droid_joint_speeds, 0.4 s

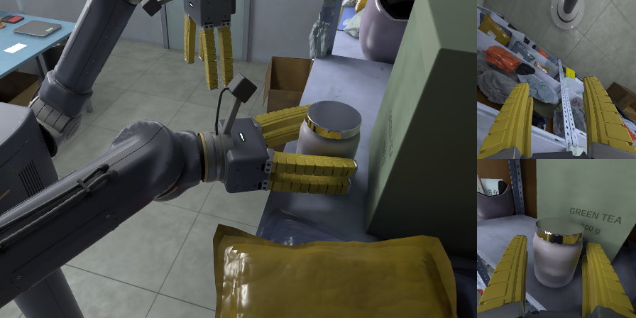R joints 129 30 -103 91 -137 37 61, 760 -43 1567, 87 49 -5, 49 -87 0, 96. L joints 150 17 -120 65 -90 140 -152, 518 150 1540, 0 0 -100, -65 76 0, 89. Camera 733 -470 1888, -18 74 -65, 96 26 3

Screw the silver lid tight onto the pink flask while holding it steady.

[0.21, 0.33, 0.00, 0.52, -0.04, 0.21, 0.05, 0.13, 0.00, 0.00, 0.00, 0.00, 0.00, 0.00, 0.00, 0.19]
